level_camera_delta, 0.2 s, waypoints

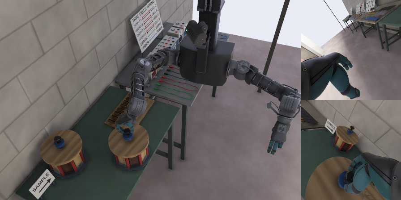R -203 1193 947, 12 99 -3, -96 12 25, 43, tips 15 17 124, 24 75 125, 6 76 125, -11 42 57. L 538 1151 794, 3 100 2, 43 -3 90, 71, tips 15 -4 124, 24 -90 125, 6 -89 125, -10 -41 66. Base. Camera 1434, -4 71 70, 100 6 0

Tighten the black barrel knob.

R499500500500452500505t500498501i500504500m500502500r501499506 L499500500500500500499t500500500i500500500m499500500r500500499 B500500500
